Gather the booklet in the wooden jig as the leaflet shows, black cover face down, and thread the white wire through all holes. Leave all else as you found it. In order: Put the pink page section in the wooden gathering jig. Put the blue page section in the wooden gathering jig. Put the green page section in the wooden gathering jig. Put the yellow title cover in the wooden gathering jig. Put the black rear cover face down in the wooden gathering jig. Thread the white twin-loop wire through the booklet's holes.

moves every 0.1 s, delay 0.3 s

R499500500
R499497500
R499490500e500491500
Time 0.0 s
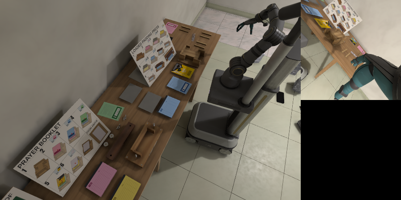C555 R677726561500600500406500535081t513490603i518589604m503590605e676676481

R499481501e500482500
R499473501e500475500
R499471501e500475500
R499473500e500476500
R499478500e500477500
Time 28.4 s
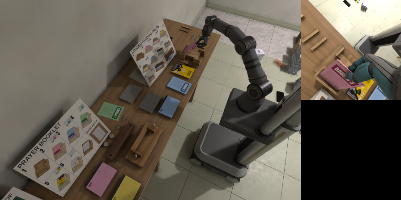C555 R588738540439573532562568461000t513534604i518544606m503545605e630676462

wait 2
Rt502509497i499493498m500497499
Rt501503499i500498499m500499499
R500499500500500499500t500499500i500501500m500501500
R500499500500499498500t500499500m500502500
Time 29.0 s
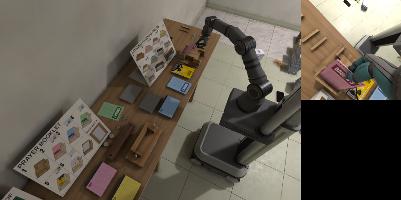C555 R588738540439573532562568461000t513534604i518544606m503545605e630676462

R500498500499499496500t500499500i500502500m500502500
R500496500499498495500t500498500i500502500m500503500
R500495500498497492500t500495500i500507500m500505500
R500494499498497491500t500492500i500510500m500508500
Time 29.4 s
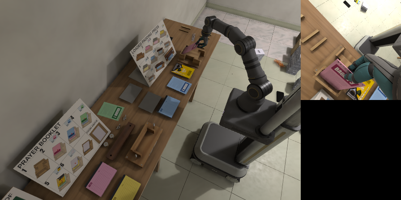C555 R588738540440574531563567461002t513532605i518545606m503547606e630677462

R503496498498498493500i500508499
R507499496i500504499
R512509494
R515519492
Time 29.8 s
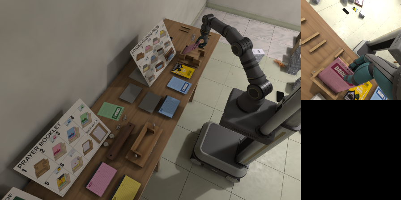C555 R588736540447580528571560462014t513527605i518553606m503553605e628680464

R516531492m501500500
R515536492
R512536493
R509532495
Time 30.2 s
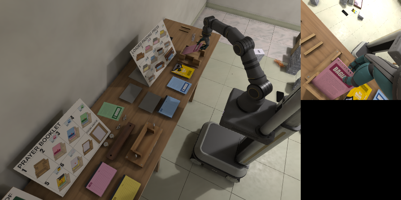C555 R593741537448581527571559462019t513524605i518556605m503556605e629677462

R506526496
R505520497
R505515497
R506511497
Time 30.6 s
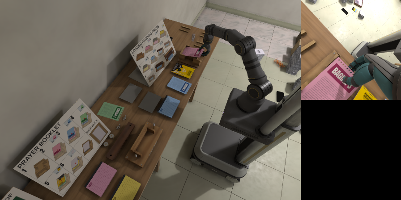C555 R597754535448581527571559462019t513524605i518556605m504556605e629676461

R507506496
R508501496
R511493494499500497500
R513484493498500495500
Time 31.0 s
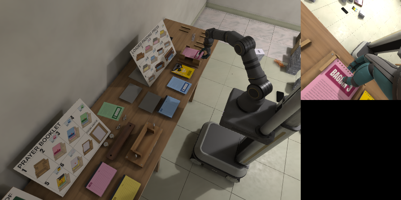C555 R599759534448581527572559462019t513524605i518556605m504556605e629676461

R513476493
R510473495
R506480497499500499500
hold
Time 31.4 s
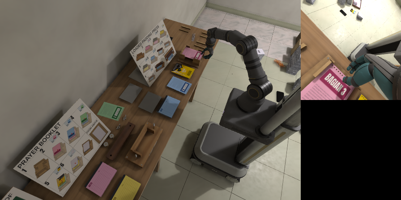C555 R603756532451583526574556461019t513524605i518556605m504556605e630674459

hold
hold
hold
hold
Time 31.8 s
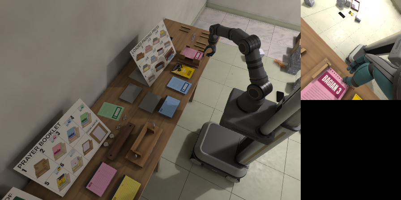C555 R605750531452584525574554461019t513524605i518556605m504556605e632671457

R499499500
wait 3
R488500477
R477500454
R470499437500501500500
R470499436
R469499437
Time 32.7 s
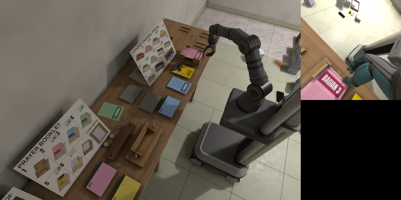C555 R604750529452584525574554461019t513524605i518556605m504556605e632670456

R469500437499501500500
R469500436
R470500438
R474499446
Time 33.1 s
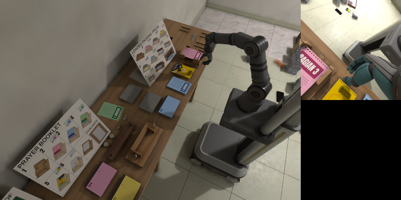C555 R593750505452584526574555460019t513524605i518556605m504556605e633662442

R479500456
R482500463499501500500e495498482
R482501464e488500473
R481501462e484502466
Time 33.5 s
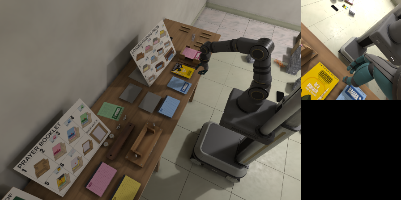C555 R582749482452584527573555460019t513524605i518556605m504556605e635658433

R480500461500500500500e484504463
R483499466e487505466
R489499479
R496499492500500500500
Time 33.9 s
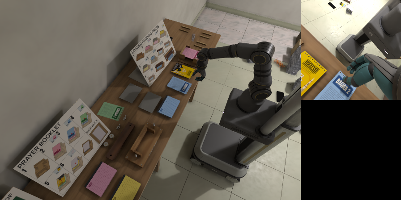C555 R577750470453584527573554458019t513524605i518556605m504556605e632658424

R499500500
hold
hold
R497517502
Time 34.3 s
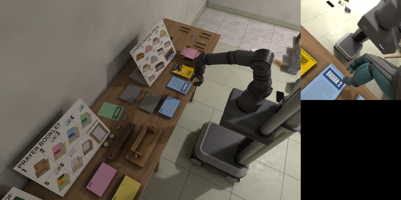C555 R572750459453584527573554459019t513524605i518556605m504556605e629659415

R494534504
R492547505
R492546505
R494534504
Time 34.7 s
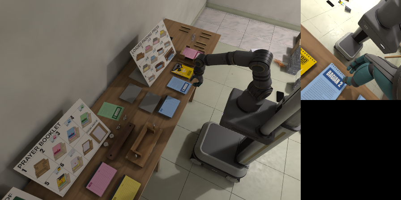C555 R571751459452584527573555458019t513524605i518556605m504556605e628660415

R495520503
R496509503
R495504504
R494501504
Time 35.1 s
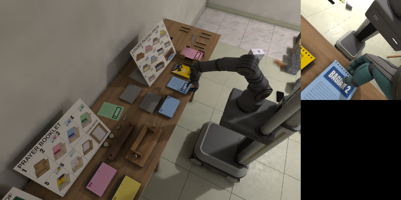C555 R568768461453584527573554458019t513524605i518556605m504556605e616667415

R495499503
R497497503
R497495502
R497492503
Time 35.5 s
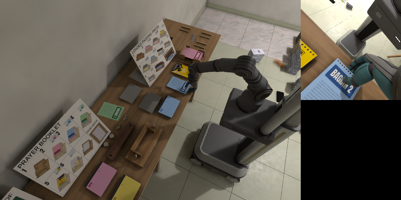C555 R566770462453584527573554459019t513524605i518556605m504556605e613669415

R496489503
R493490505
R489493507
R487495508
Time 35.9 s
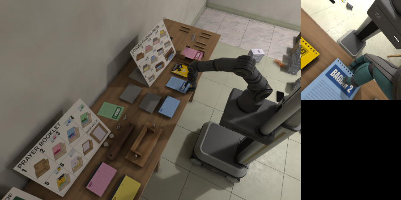C555 R565768462453584527573554458019t513524605i518556605m504556605e613669415

R487493508
R488484508
R489476507
R488468508
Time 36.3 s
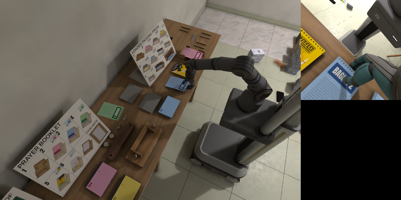C555 R561766464453584527573554458019t513524605i518556605m504556605e612670416

R485465510
R481465513
R478467514
R477472514
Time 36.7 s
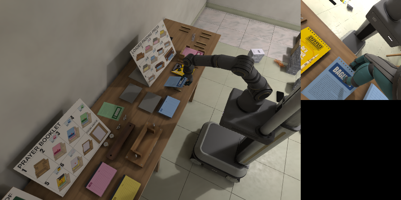C555 R556756467453584527573554458019t513524605i518556605m504556605e612670417

R479478512
R486487508
hold
hold
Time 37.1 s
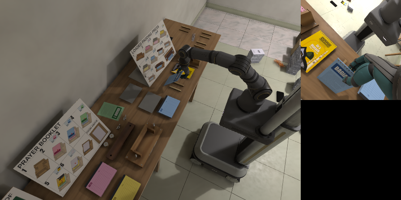C555 R549745471453584527573554458019t513524605i518556605m504556605e610672420

hold
R500502501500499500500t500503500i500498500m500497500
R499505501500498500500t500505500i500496500m500495500
R499506502500497500500t500505500i500496500m500494500
R499505501t500505500i500496500m500494500
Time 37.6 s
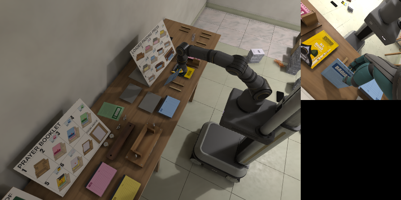C555 R546742473453584527573554458019t513524605i518556605m504556605e608674422

R500503501t500505500i500496500m500494500
Rt500505500i500496500m500494500
Rt500505500i500495500m500494500
R500496501t500505500i500495500
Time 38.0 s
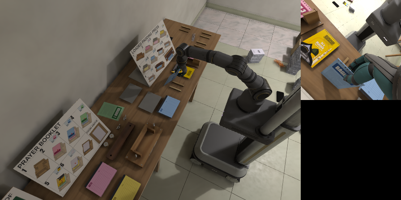C555 R545744474452584526574554460010t513528605i518552605m504551606e607675423

R501477502t500500499i500495500m500500499
R504456506501500501500t500505498i499498499m500498498
R512444516501499502500t501509497i499497498m500496498
R520447528502499503500t501514495i499496497m500495498
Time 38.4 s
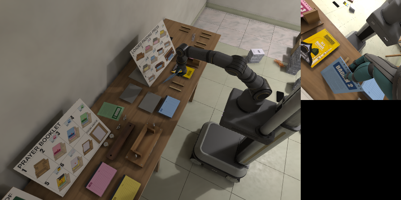C555 R545744474452584525574554461000t513533605i518547606m504544606e607675423

R528466540502499504500i500495498
R533486547503500504500t501511496i500494498m500495498
R535500551503500504500
R536503552503500503500
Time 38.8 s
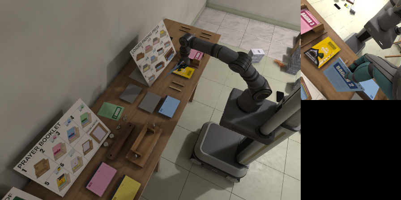C555 R549727479450583526573556462000t513534605i517546605m504544606e612670425

R536503552502499503500
R537503551503499504500
R536504551503499504500
R536504551503500504500
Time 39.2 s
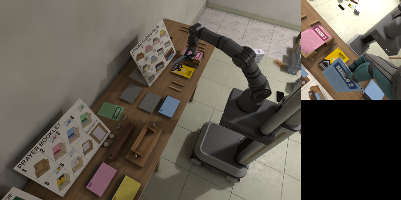C555 R561724497446579529570561464000t513535604i518546605m503544606e616668430

R536504552503500503500
R536505552503500504500
R536510551503500504500
R534514548503500504500
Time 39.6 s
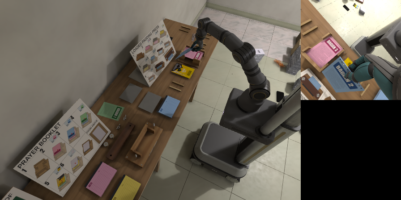C555 R574725516442575530568566467000t513535604i518546605m503544606e618669439

R523512532
R511506515
hold
hold
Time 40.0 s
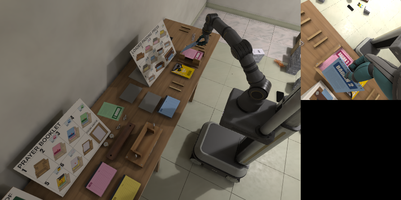C555 R587728536438572532565570469000t513535604i518546605m503544606e621674451

Rt500510496
R499500500501499499500
R498503500503495497500
R497506500505492495500
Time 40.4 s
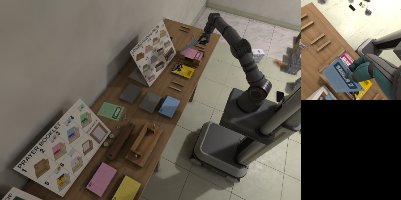C555 R589730539437571533564571470000t513535604i518546605m503544606e621675454

R497509500505492494500
R497510500504494496500
R498511501
R498510501
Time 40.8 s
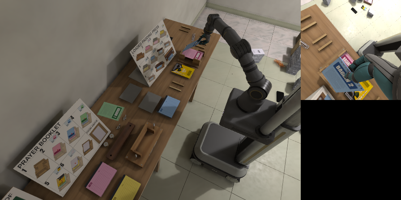C555 R589731539438572532568570476000t513535604i518546605m503543606e621675453

R497509501
R498509501
hold
hold
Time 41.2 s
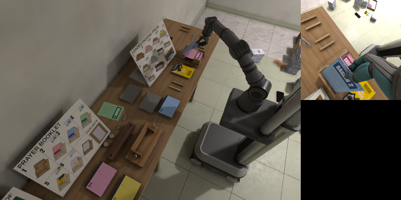C555 R588735540439573531571568482000t513535604i518546605m503543606e619676452

R500500500
hold
hold
Rt499505499i500497499m500498499
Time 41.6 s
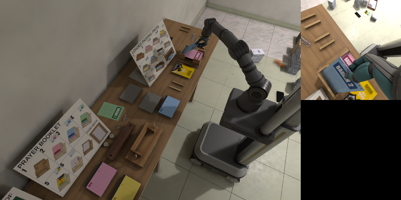C555 R588737540439573531571568482000t513535604i518546605m503543606e619676453

R500500500499501499500t500499500i500499500m500499500
R500499501i500501500m500501500
R500499501498502499500t500499500i500502500m500502500
R499498500496503499500t500499500i500503500m500503500
R500497500493506498500t500498500i500503500m500503500
R500495501491508496500t500492500i500508500m500510500
R500494501489509496500t500492500m500509499
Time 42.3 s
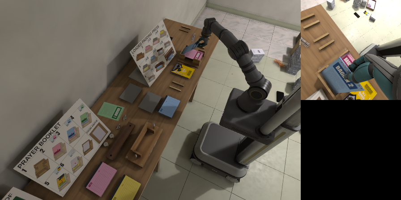C555 R588737540440573531572567480000t513533605i518547605m503544606e618677453

R503496499492507497500i500504500
R508500497
R512509493
R515519492
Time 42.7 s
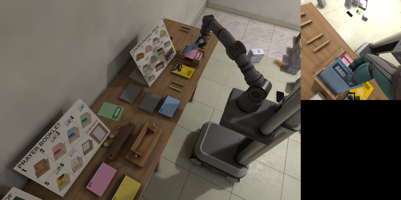C555 R588736540446579529572561467015t513527605i518554605m503553606e618683459

R516531491e494494488
R515536492e494498492
R511536493
R509532495
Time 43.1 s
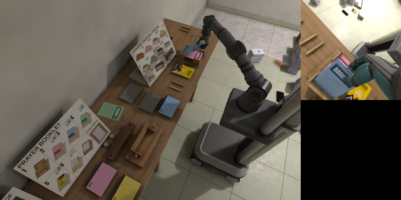C555 R592739538448581528571559462019t513524605i518555605m503556605e619681458

R506526497
R505520497
R505515497
R506511496
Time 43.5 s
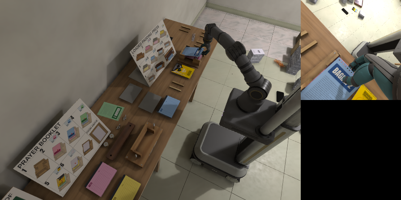C555 R596751536447581527571559462019t513524605i518555605m503556605e617681455

R507506496
R508501496500500499500
R511494495498500497500
R513485493497500495500
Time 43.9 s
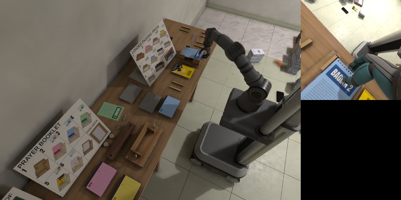C555 R598758534448581527571559462019t513524605i518555605m503556605e616681455

R513477493
R510474494
R506481497
hold
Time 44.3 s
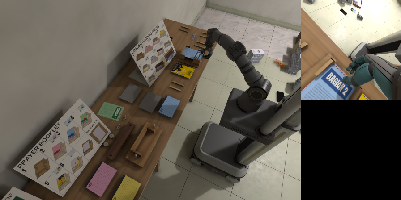C555 R602757532450583526573556461019t513524605i518554605m503556605e617679454

hold
hold
R478496490501482495500t500497500i500503500m500502500
R455492480503463490500t500492500i500508500m500507500
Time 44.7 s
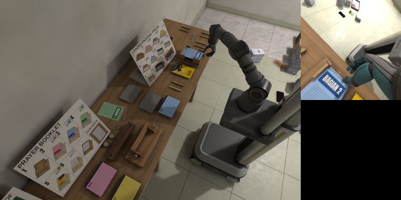C555 R605750531451584526574555461019t513524605i518555605m503556605e619676452

R438490473505451487500t500487500i499513500m500512500
R437491472507449487500t500484500i499516500m500516500
R437491471509449489500t500482500i500517500m500517500
R437490471511449491500t500481500i500518500m500518500
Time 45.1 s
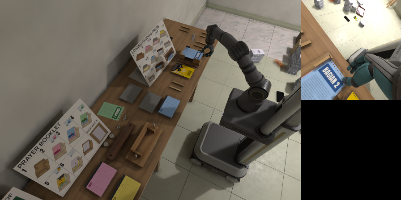C555 R598749527452586517583551478025t513521605i518558605m503558605e617676449

R437490470513449494500t500483498i500515499m500517500
R438491470514449496500i500509498m500511500
R438491470514449498500
R438491470514450500500
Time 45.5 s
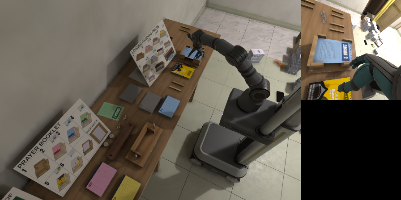C555 R578746517460592499586538533060t513503605i518576606m503576605e612675438

R438491470514450503500
R439491470513449506500
R439491471512449508500
R440491472510449510500
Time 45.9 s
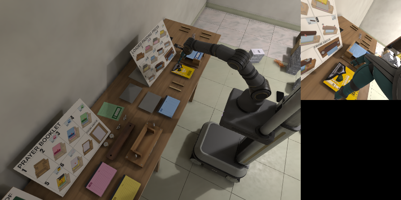C555 R552742504469595491540522589081t513490603i518586605m503590606e611672430

R439492472508449512500
R443491474506453513500
R462492485504468510500
R483495495
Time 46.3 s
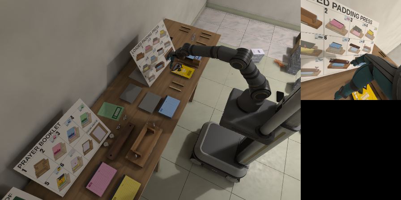C555 R532740493470594486483509598081t513490603i518585605m503590606e613670431

hold
hold
hold
hold
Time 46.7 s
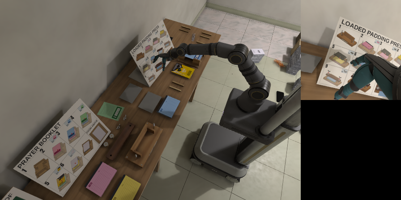C555 R513737484468592477435496576081t513490603i518585605m503590606e614674442

hold
hold
R501499501
hold
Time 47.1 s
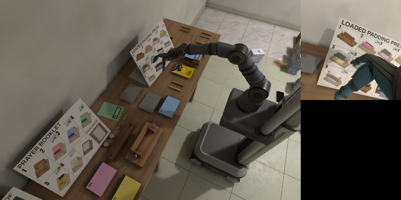C555 R513737484467592477435496576081t513490603i518586605m503590606e614674442

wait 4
B501503500
B504509500
B508517500
B511525500
B514532500
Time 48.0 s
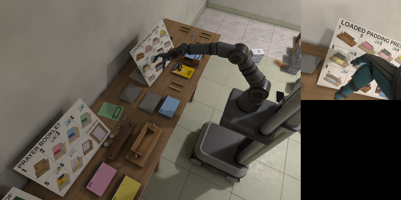C555 R513737484467591477435496576081t513490603i518586605m503590606e614674442

B518539500
B521546500
B523552500
B525557500
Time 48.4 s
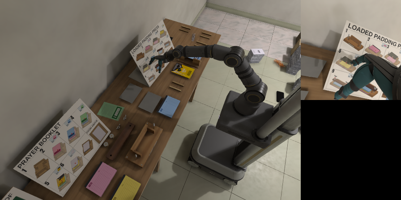C555 R505737478467591477435496576081t513490603i518586605m503590606e606674435

B527561500
B528563500
B529565500
B529566500
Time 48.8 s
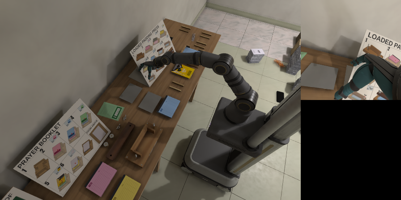C555 R487737463467591477435496576081t513490603i518586605m503590606e588674421

B529566500
B529565500
B528563500
B527560500
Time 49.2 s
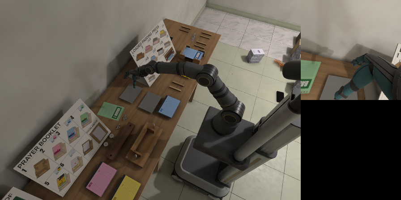C555 R466737447467591477435496576081t513490603i518587605m503590606e564674402

B525555500
B522550500
B519544500
B517537500
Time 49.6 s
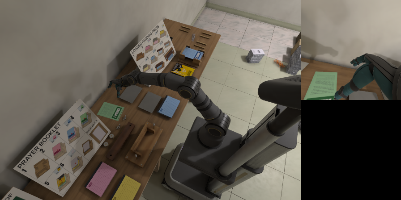C555 R440737426467592477435496576081t513490603i518587605m503590606e541674384

B514530500
B510523500
B506515500
hold
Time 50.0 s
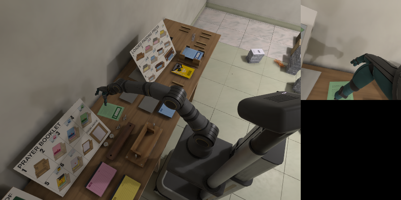C555 R425737414467592477435496576081t513490603i518587605m503590606e525674371

hold
hold
hold
hold
